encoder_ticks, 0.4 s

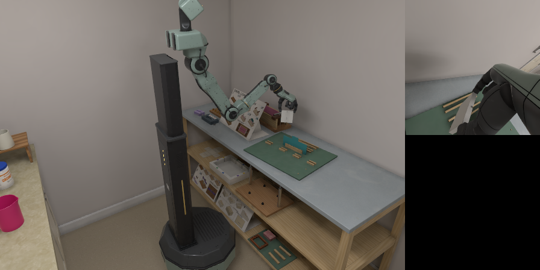R joints 3 25 101 -19 -92 35, 705 -75 249, 8 6 -99, 75 -67 1, 49, tips 19 9 149, 19 101 150, 8 54 76, -14 51 67. Torso joints 792. Base. Camera -575 -1562 1080, 35 81 -47, 91 -42 -5
2077,2331,3200,1831,998,2441,49,19,9,149,19,101,150,8,54,76,-14,51,67,792,0,0,2048

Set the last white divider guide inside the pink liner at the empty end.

1991,2351,3182,1848,1007,2420,34,20,26,148,21,84,149,8,53,77,-14,51,67,792,0,0,2048
